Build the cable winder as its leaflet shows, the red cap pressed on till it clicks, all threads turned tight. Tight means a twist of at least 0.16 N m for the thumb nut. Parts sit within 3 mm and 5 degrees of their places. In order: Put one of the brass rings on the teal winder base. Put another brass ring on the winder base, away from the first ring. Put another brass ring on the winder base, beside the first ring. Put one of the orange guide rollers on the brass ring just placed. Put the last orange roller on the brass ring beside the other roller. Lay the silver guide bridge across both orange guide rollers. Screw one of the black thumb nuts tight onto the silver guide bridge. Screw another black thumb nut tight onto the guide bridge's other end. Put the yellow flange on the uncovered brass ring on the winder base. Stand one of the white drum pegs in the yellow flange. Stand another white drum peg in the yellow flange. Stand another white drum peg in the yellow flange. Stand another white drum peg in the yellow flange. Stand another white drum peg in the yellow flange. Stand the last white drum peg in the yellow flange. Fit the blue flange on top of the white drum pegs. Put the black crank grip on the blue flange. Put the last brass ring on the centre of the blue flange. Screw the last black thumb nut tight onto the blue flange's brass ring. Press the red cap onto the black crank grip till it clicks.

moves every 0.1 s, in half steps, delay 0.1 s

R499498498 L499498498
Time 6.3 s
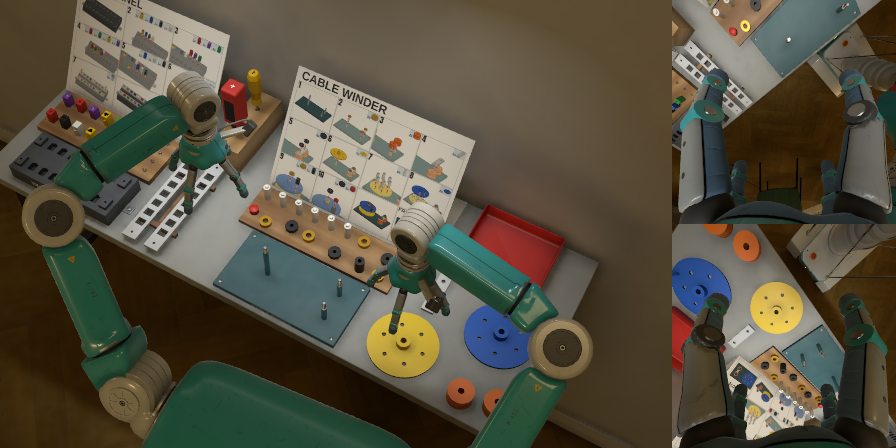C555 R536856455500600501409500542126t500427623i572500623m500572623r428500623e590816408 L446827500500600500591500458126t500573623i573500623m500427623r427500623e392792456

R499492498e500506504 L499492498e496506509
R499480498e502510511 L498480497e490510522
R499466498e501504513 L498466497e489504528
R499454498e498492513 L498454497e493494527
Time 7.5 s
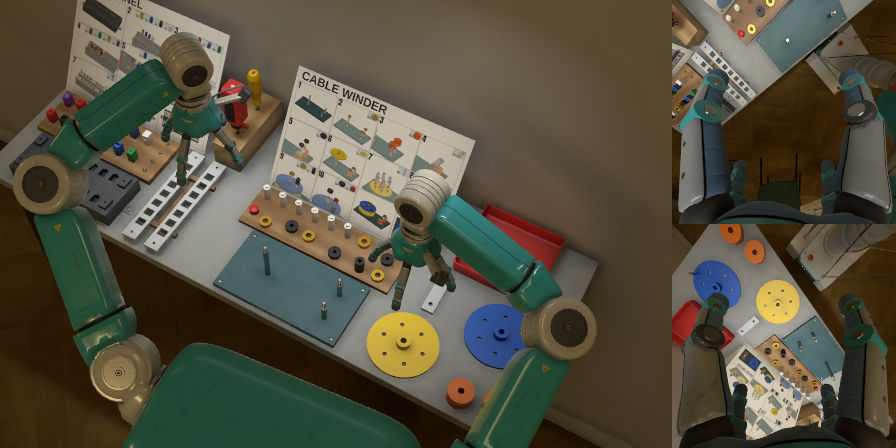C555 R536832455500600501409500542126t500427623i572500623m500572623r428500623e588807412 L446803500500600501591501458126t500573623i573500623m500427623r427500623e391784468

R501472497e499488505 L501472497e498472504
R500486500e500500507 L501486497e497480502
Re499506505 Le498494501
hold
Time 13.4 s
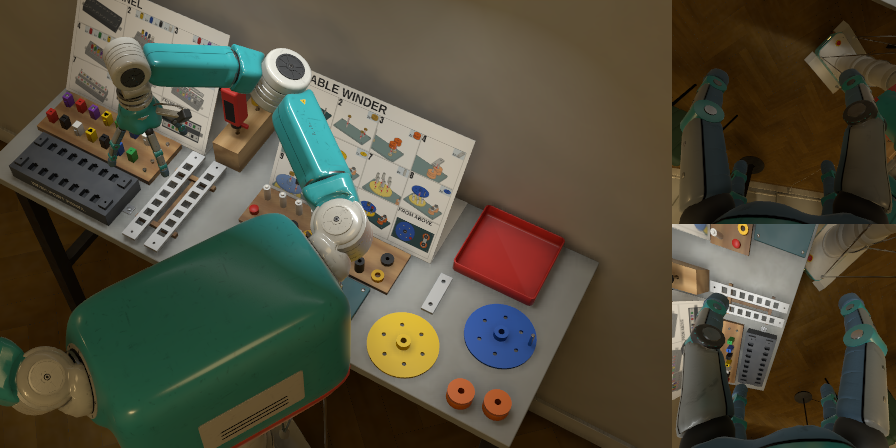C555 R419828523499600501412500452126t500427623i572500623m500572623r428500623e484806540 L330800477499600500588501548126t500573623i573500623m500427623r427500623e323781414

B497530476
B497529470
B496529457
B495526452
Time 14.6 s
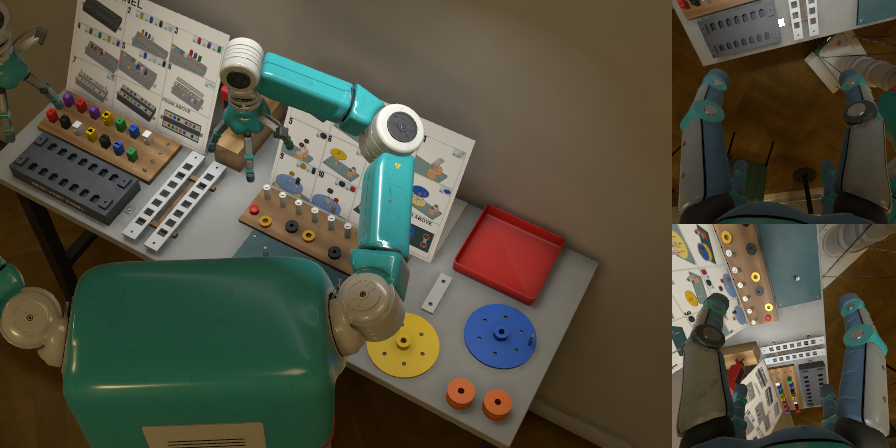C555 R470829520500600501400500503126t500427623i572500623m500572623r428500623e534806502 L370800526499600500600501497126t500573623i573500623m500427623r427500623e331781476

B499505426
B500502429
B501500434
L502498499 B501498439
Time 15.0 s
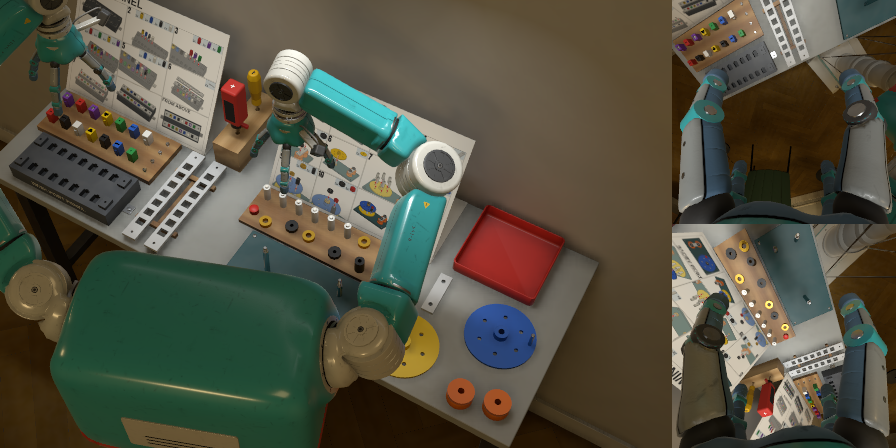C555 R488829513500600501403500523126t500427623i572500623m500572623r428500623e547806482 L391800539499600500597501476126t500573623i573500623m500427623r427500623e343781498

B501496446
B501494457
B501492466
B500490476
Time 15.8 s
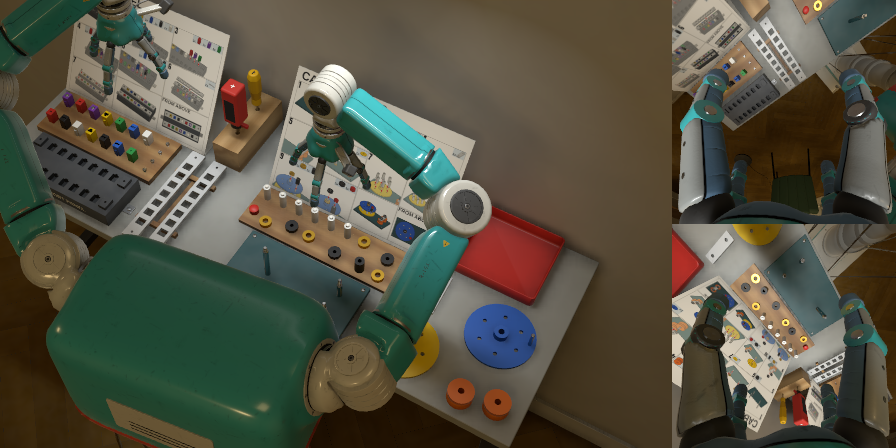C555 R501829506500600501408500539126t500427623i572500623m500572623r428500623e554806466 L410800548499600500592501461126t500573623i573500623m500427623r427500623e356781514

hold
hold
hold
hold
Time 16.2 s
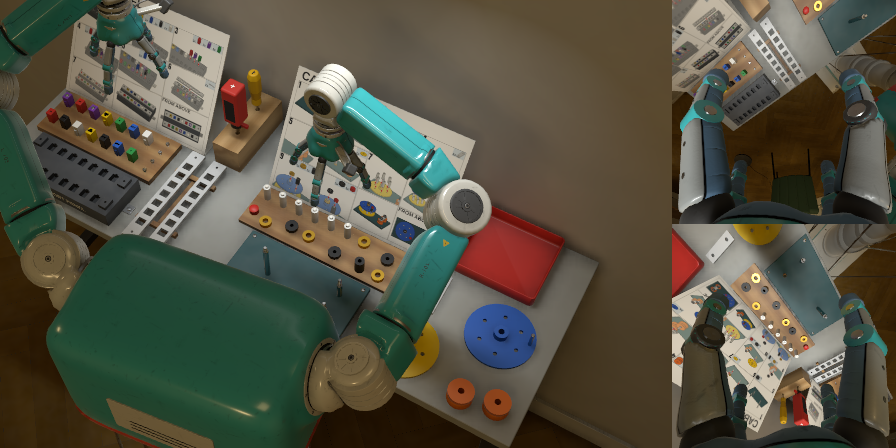C555 R501829507500600501408500539126t500427623i572500623m500572623r428500623e554806466 L410800548499600500592501461126t500573623i573500623m500427623r427500623e356781515

R507520496500506500500t500507500i494500500m500494500r506500500e517496489 L500522496500506500500t500493500i493500500m500507500r507500500e488500495 B500500500
R518548495500514500500t500512500i488500500m500488500r512500500e530494476 L500550496500514500500t500488500i488500500m500512500r512500500e477506492
R529574495500524500500t500511500e542496468 L500576496500526500500t500488500i488500500m500512500r512500500
R535592492500532500500t500509499i490500499m500490499r510500499e545508466 L498594492500536500500t500491500i489500500m500511500r511500500
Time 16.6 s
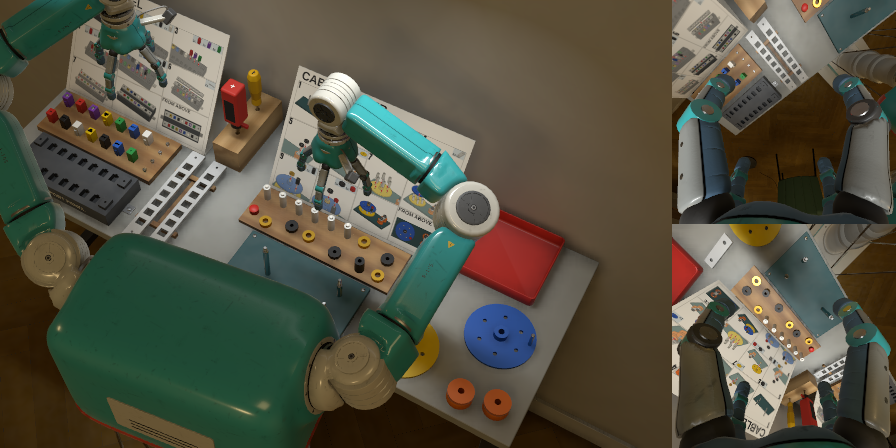C555 R505839507500600501412500548111t500438624i562500624m500562624r438500624e559805462 L410810548499600500587501451111t500562623i562500624m500438624r438500624e352783514

R539598492500542500500t500506500i490500500m500490500r510500500e542528472 L499606489501546497500t500494500i489500500m500511500r511500500
R540602494500546500500t500506500i489500500m500489500r511500500 L500608491501552497500t500495500i489500500m500511500r511500500
R540602494500548500500t500505500i488500500m500488500r512500500 L501606493500552500500t500495500i489500500m500511500r511500500
R539602492500550500500t500506500i489500500m500489500r511500500 L499606494500554500500t500494500i489500500m500511500r511500500
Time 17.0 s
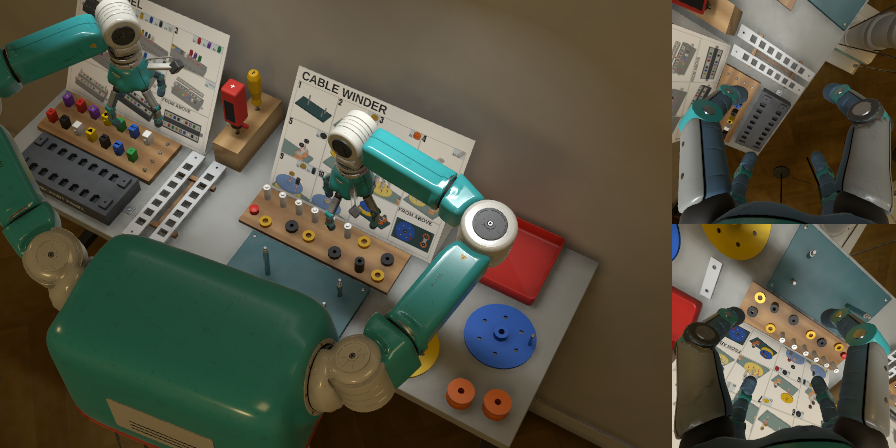C555 R513862505500600500433500574092t500445623i551500623m500551623r449500623e568814457 L410834546499600500563501423092t500555624i550500623m500450623r450500623e346792515

R539598492500550500500t500507500i489500500m500489500r511500500 L498604492499554498500t500493500i489500500m500511500r511500500
R539600492500548500500t500508500i488500500m500488500r512500500 L500606491499552498500t500492500i488500500m500512500r512500500
R540602494499542498500t500508500i488500500m500488500r512500500 L500608491500546500500t500491500i488500500m500512500r512500500
R538598495499534498500t500508500i488500500m500488500r512500500 L501602493500538500500t500491500i488500500m500512500r512500500
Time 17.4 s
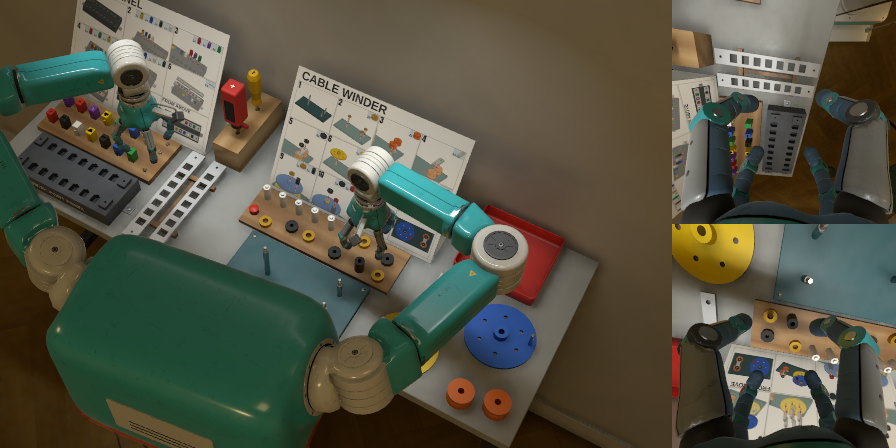C555 R522884504500600500463500593071t500454623i538500623m500538623r462500623e573826452 L410858545500600500529500404071t500546624i538500624m500462624r462500624e343801518

R529582495502524499500t500510500i488500500m500488500r512500500 L499586494502526499500t500490500i487500500m500513500r513500500
R518560495502514499500t500512500i494500500m500494500r506500500 L499564494502514499500t500488500i487500500m500513500r513500500
R509534495t500512500i494500500m500494500r506500500 L497534495500506500500t500487500i494500500m500506500r506500500
Rt500512500 Lt500487499i494500499m500506499r506500499
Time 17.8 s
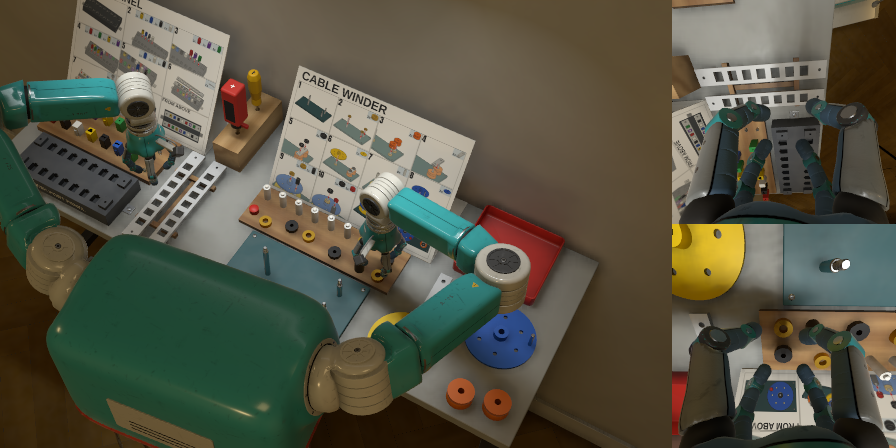C555 R527899503501600500475500597048t500466623i528500623m500528623r472500623e575833450 L410873544500600500516500401044t500533624i525500624m500476624r476500624e343807519

Rt500505498i488500496m500488496r512500496 L499498498t500490499i498500499m500502499r502500499
Rt500503500i499500500m500499500r501500500 Lt500494498i487500496m500513496r513500496
Rt500502500i501500500r499500500 Lt500497500i498500500m500502500r502500500
Lt500496499i494500498m500506498r506500498
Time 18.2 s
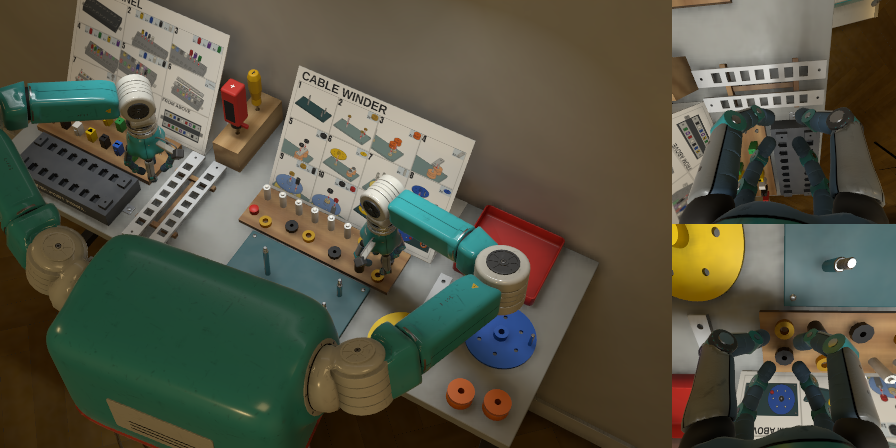C555 R527899503501600500475500597037t500473623i523500623m500523623r477500623e575833450 L410873544500600500516500401027t500523622i517500622m500483622r483500622e343807519

R499494498 L499496498t500488496i487500494m500513494r513500494
Rm500501500 L499494498t500501500i501500500m500499500r499500500
R499494498 Lt500496499i495500498m500505498r505500498
Lt500504503i510500504m500490504r490500504
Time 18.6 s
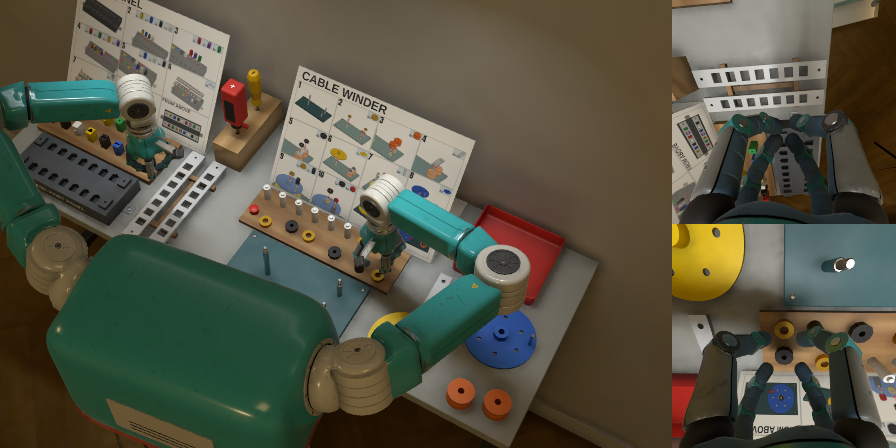C555 R527898503501600500475500597038t500474623i526500623m500526623r474500623e575833450 L410873544500600500516500401019t500519621i513500620m500487620r487500620e343806519

hold
hold
R499514498
R499534498 Lt500501500
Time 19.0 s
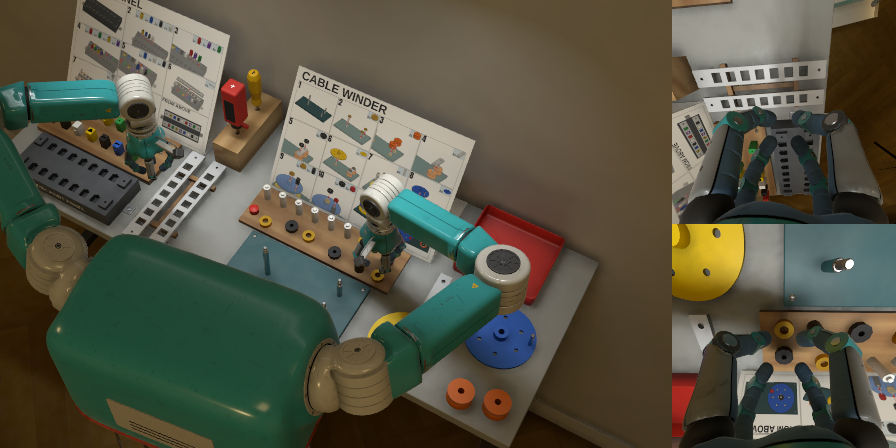C555 R527899503501600500475500597038t500474623i526500623m500526623r474500623e574834450 L410873544500600500516500401027t500520623i520500623m500480623r480500623e343806519

R499550498
R501554497t500504500i496500500m500496500r504500500
R501548497t500505500m500495500
R499536498t500505500i495500500m500495500r505500500
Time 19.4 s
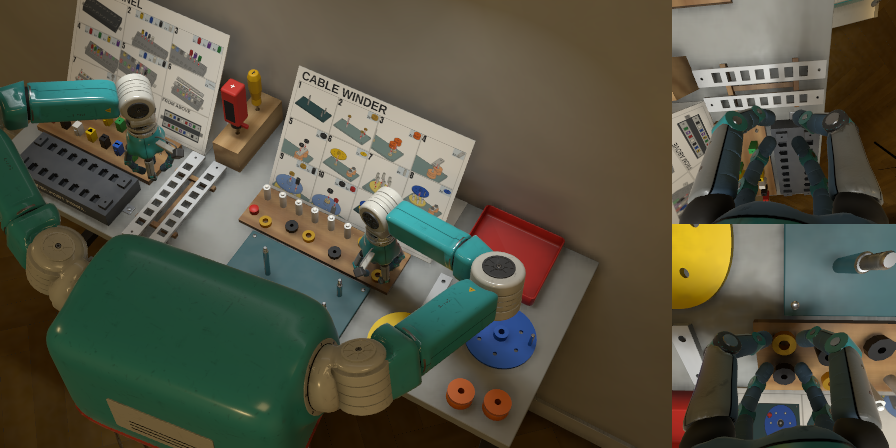C555 R527911503501600500475500597033t500477623i524500623m500523623r476500623e573840450 L410873544500600500516500401028t500521623i521500623m500479623r479500623e343806519

R499518498t500505500i495500500m500495500r505500500
Rt500504500i495500500m500496500r505500500
Rt500503499i496500498m500495498r504500498
Rt500506497i491500496m500490496r509500496
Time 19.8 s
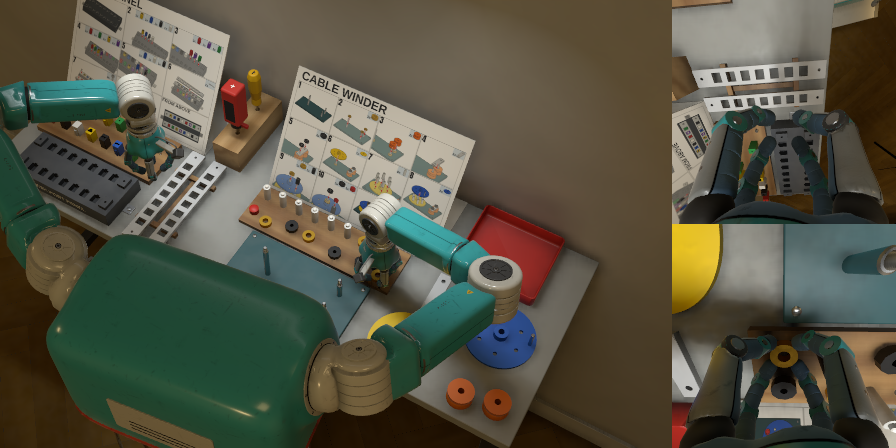C555 R527913503501600500475500597024t500481623i519500623m500519623r481500623e573842450 L410873544500600500516500401028t500521623i521500623m500479623r479500623e343806519

R499492498t500508496i489500494m500487494r512500494
R499472498i489500495
R496448497t500508497
R480432488
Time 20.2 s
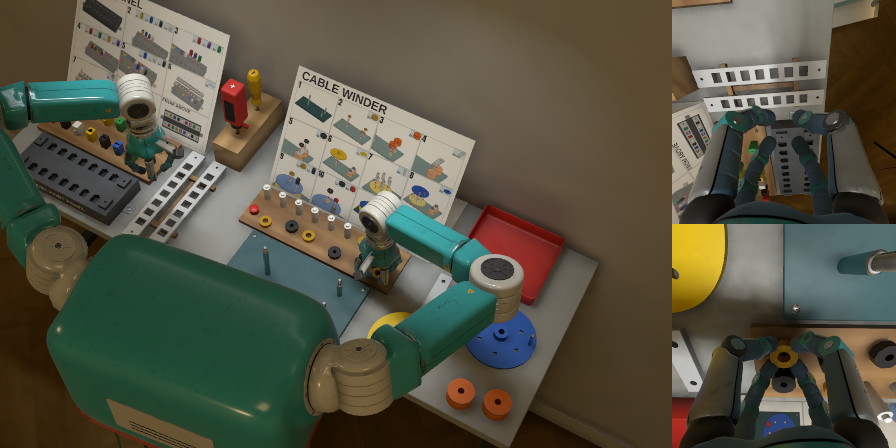C555 R527908503501600500475500597021t500483622i517500622m500518622r482500622e574839450 L410873544500600500516500401028t500521623i521500623m500479623r479500623e343806519

R458430477
R432440464500502500500
R417458457
R426480461
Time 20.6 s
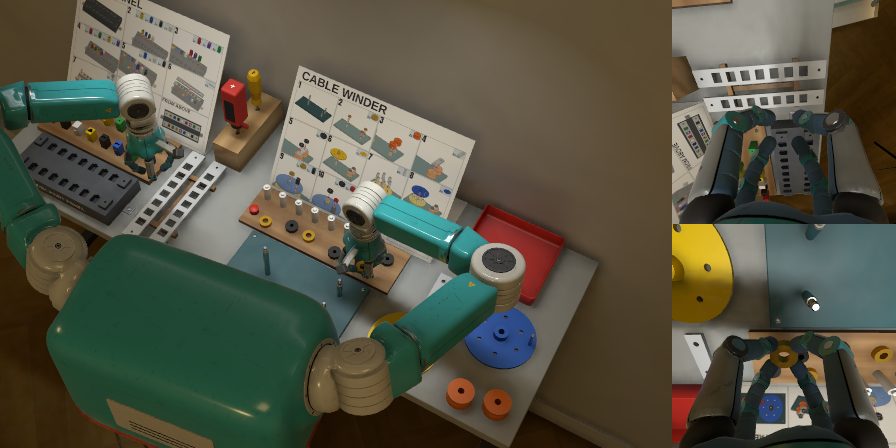C555 R513896496500600500476500597021t500483623i517500622m500518622r482500622e572834453 L410873544500600500516500401028t500521623i521500623m500479623r479500623e343806519

R448496472
R472502483
hold
hold
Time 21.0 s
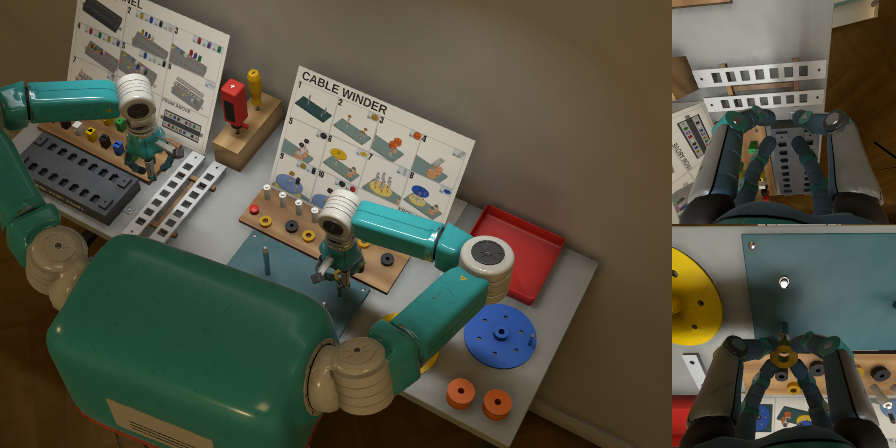C555 R506896492501600500476500597021t500483623i517500622m500518622r482500622e569835456 L410873544500600500516500401028t500521623i521500623m500479623r479500623e343806519

hold
hold
hold
hold
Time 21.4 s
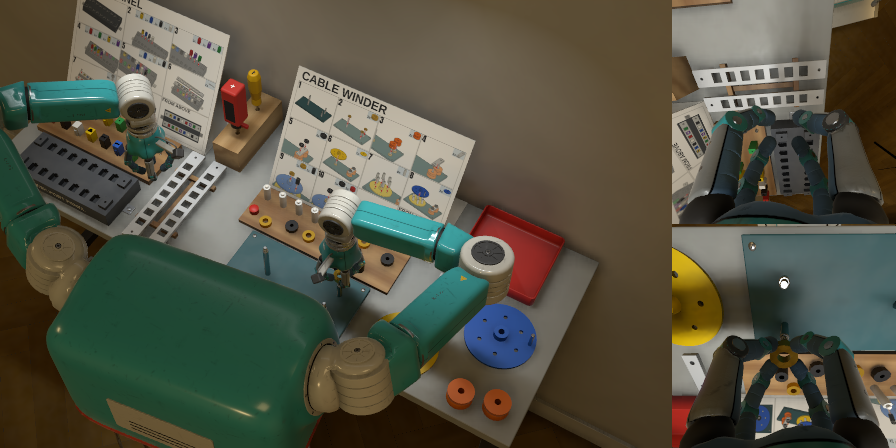C555 R506896492500600500476500597021t500483623i517500622m500518622r482500622e569835456 L410873544500600500516500401028t500521623i521500623m500479623r479500623e343806519

hold
R500500500
R499506498
R499508498
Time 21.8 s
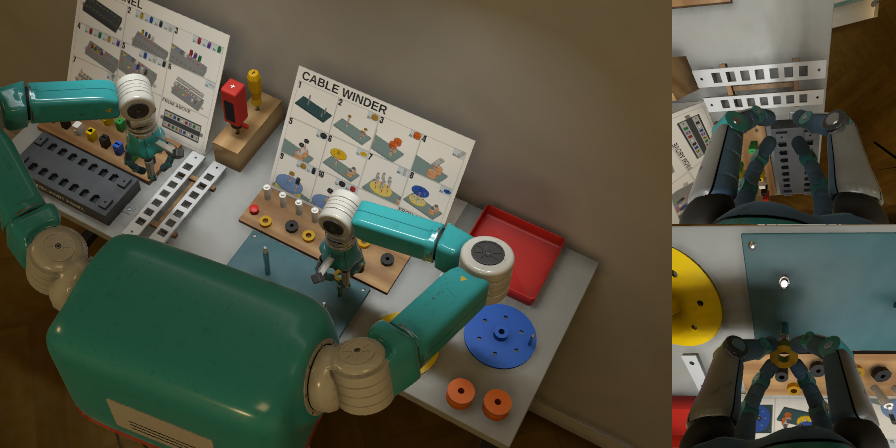C555 R506897492500600500476500597021t500483623i517500622m500518622r482500622e569836456 L410873544500600500516500401028t500521623i521500623m500479623r479500623e343806519

R499508498
R499508498
R499508498
R499508498
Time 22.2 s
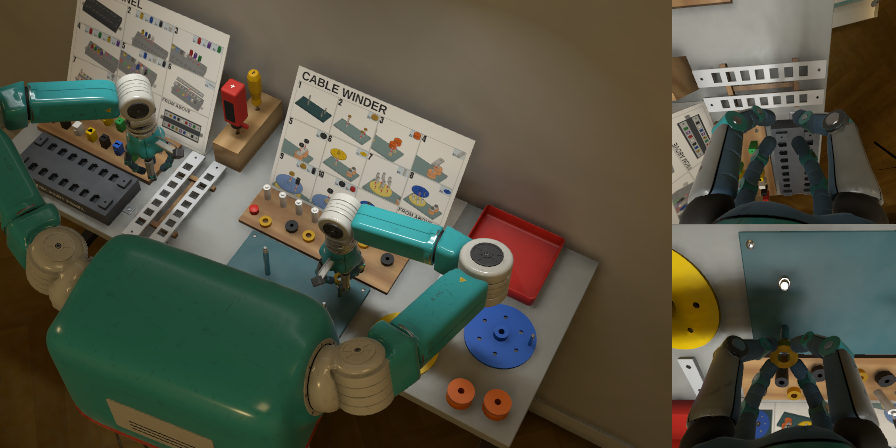C555 R506899492500600500476500597021t500483623i517500622m500518622r482500622e569837456 L410873544500600500516500401028t500521623i521500623m500479623r479500623e343806519

R499508498t500508496i491499497
R499506498
R499506498
R499508498
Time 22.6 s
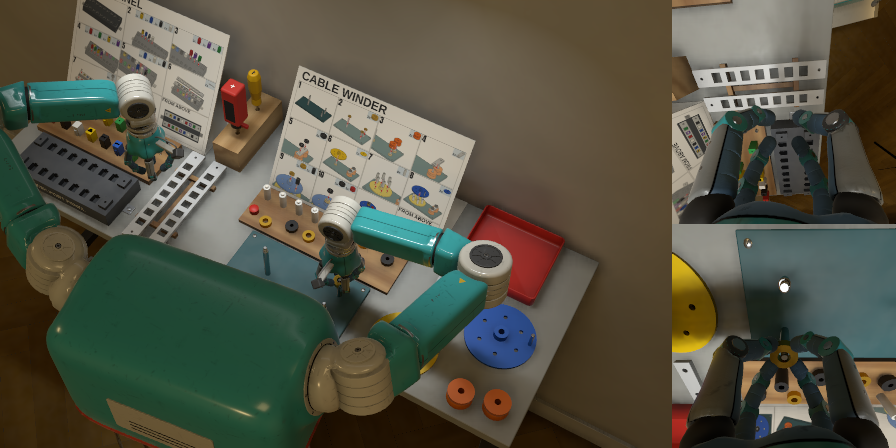C555 R506901492500600500476500597021t500483622i518500622m500518622r482500622e568839456 L410873544500600500516500401028t500521623i521500623m500479623r479500623e343806519

R499508498
R500508500
R500508500
R499506498
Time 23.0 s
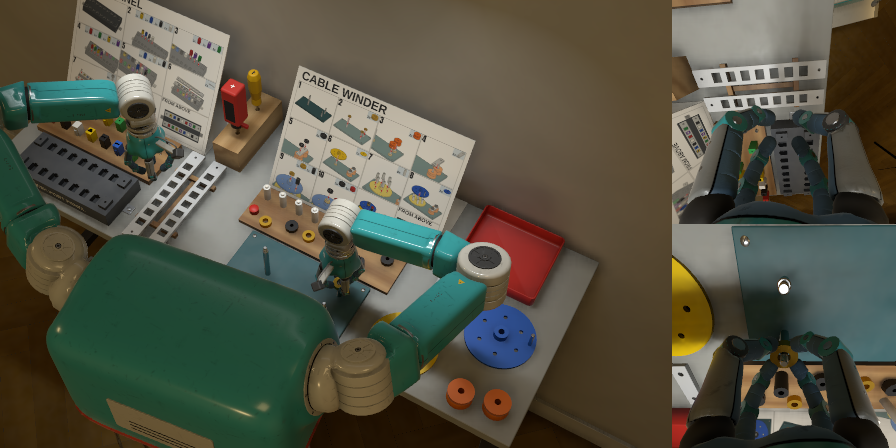C555 R506904492500600500476500597021t500483622i518500622m500518622r482500622e568840456 L410873544500600500516500401028t500521623i521500623m500479623r479500623e343806519

Ri491499496r510499496
hold
hold
R501518497e501506497
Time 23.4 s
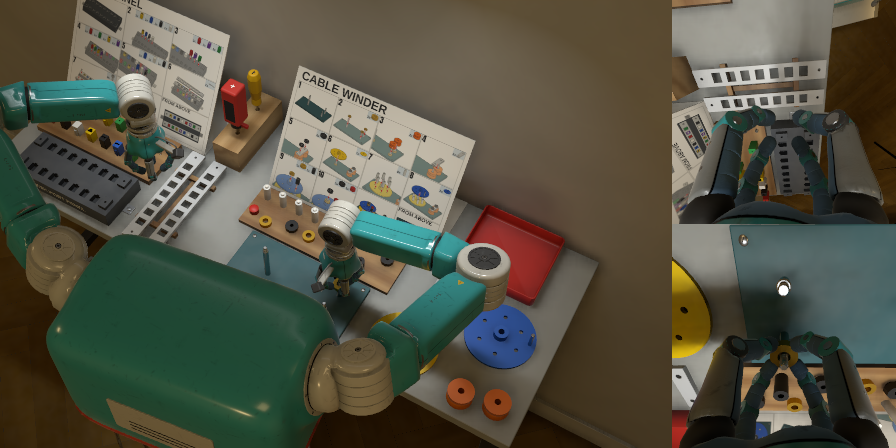C555 R506904492500600500476500597021t500483622i518500622m500518622r482500622e568840456 L410873544500600500516500401028t500521623i521500623m500479623r479500623e343806519

R501536497t500506497i493499497m500491496r507499497e498518496
R499540498t500502499i498500499m500497499r502500499e495522498
R500534500t500499500i501500500m500501500r499500500
R499518498t500498500i502500500m500502500r498500500
